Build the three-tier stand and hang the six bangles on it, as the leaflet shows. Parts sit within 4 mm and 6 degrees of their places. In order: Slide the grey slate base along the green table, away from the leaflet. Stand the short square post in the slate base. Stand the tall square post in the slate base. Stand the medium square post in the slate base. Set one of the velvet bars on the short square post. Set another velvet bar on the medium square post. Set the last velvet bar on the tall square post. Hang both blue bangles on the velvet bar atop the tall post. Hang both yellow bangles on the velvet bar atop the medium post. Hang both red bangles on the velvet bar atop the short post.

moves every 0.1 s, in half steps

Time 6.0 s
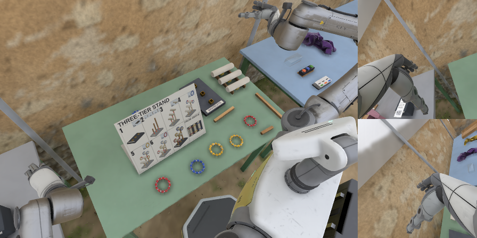C556 R569612457423516562564513576103t509490633i525612635m507613635r489613631e674609396 L394686311470593522575537445104t509510633i525388635m506387635r489387631e453655202

R504456498e498460505 L502454499e499460503
R504456498e497458503 L502456499e499460503
R502458499e497458503 L502458499e499460503
R501462497e497460503 L501462497e499462503
R501460497e498462505 L501460497e499464503
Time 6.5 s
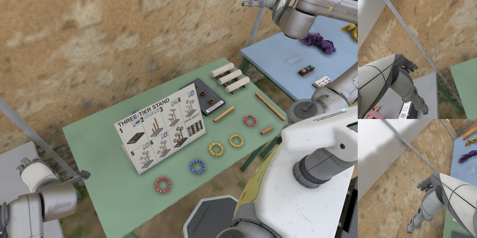C556 R569601457423516562564513576103t509490633i525612635m507613635r489613631e674598396 L394675311470593522575537445104t509510633i525388635m506387635r489387631e453644202

R504458498e498462505 L502458499e499462503
R504456498e498460505 L504454498e499460503
R504460498e497458503 L504458498e499462503
R502466499e497458503 L502466499e499464503
R502476499e497464503 L502476499e499472503
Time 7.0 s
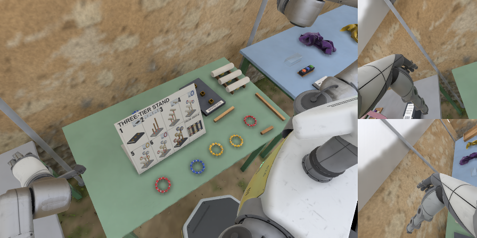C556 R569591457423515562564513576103t509490633i525612635m507613635r489613631e675586396 L394665311470593522575537445104t509510633i525388635m506387635r489387631e453633202

R502486499e498480505 L502484499e499484503
hold
hold
hold
B498493498
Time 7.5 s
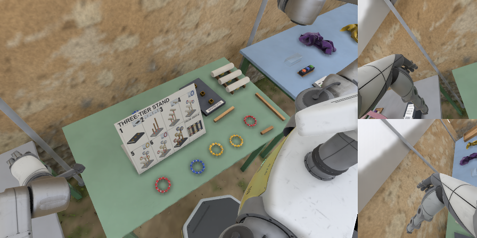C556 R569590458423516562564513576103t509490633i525612635m507613635r489613631e675584396 L394664311470593522575537445104t509510633i525388635m506387635r489387631e453631202

B494480493
B489465488
B486456484
B485452483
R510500502 B486455485
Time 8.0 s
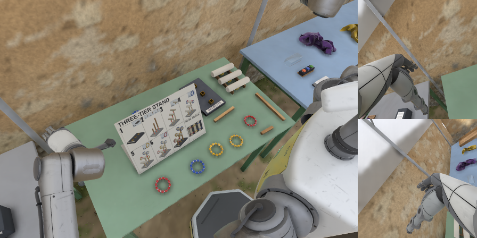C556 R597590472427515566568514572103t509490633i525612635m507613635r489613631e695584402 L415663335471593524572538441104t509510633i525388635m506387635r489387631e464631219

B489466489
L488506488500500500500 B494482493
hold
hold
hold
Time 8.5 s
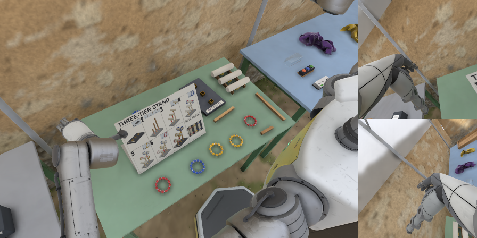C556 R603590474427516567569513571103t509490633i525612635m507613635r489613631e705584407 L418665340472593524571537440104t509510633i525388635m506387635r489387631e471631227

hold
hold
hold
hold
hold
